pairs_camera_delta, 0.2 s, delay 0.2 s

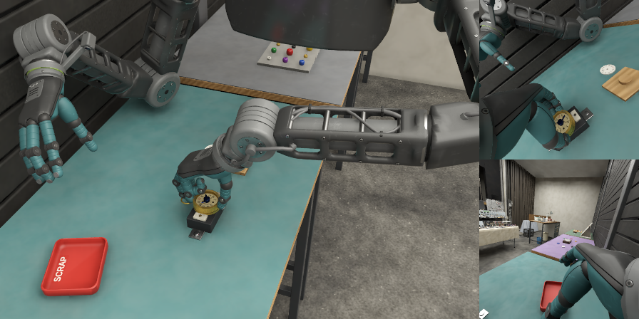R -271 -3 787, 41 87 26, -22 37 -90, 96, tips 15 -12 123, 21 106 124, 4 106 125, -13 107 122. L -61 71 888, 1 78 63, 90 26 -34, 43, tips 15 -17 124, 24 -75 125, 5 -76 125, -10 -43 56. Base. Camera 660, 0 -78 -63

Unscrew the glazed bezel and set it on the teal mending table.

R: position x=+0 y=+0 z=+1 | L: position x=+0 y=+0 z=+1 rotation rx=-0.4 ry=-28.7 rz=-23.3 grip=-16 thumb thumb_x=+6 thumb_y=-38 thumb_z=-12 index index_x=-2 index_y=+18 index_z=-4 middle middle_x=+1 middle_y=+16 middle_z=-5 ring ring_x=+0 ring_y=+0 ring_z=+0 | base forward=+0 left=+0 turn_left=+0.0
